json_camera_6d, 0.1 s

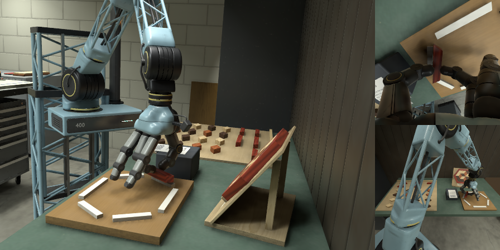R -81 119 849, -7 98 21, -68 11 -72, 12, tips 0 -19 158, 30 111 168, 0 16 160, -30 110 168. Base. Camera 361, 6 -98 -21
{"arm": {"position": [-0.081, 0.119, 0.849], "rotation": [0.726, 0.190, -0.661, -0.685, 0.108, -0.720], "gripper": 0.012, "thumb": [0.000, -0.019, 0.158], "index": [0.030, 0.111, 0.168], "middle": [0.000, 0.016, 0.160], "ring": [-0.030, 0.110, 0.168]}, "base": [0.000, 0.000, 0.000]}

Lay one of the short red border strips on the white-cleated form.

{"arm": {"position": [-0.081, 0.123, 0.850], "rotation": [0.725, 0.190, -0.662, -0.685, 0.108, -0.720], "gripper": 0.000, "thumb": [0.000, -0.017, 0.157], "index": [0.030, 0.115, 0.165], "middle": [0.000, 0.012, 0.158], "ring": [-0.030, 0.109, 0.169]}, "base": [0.000, 0.000, 0.000]}
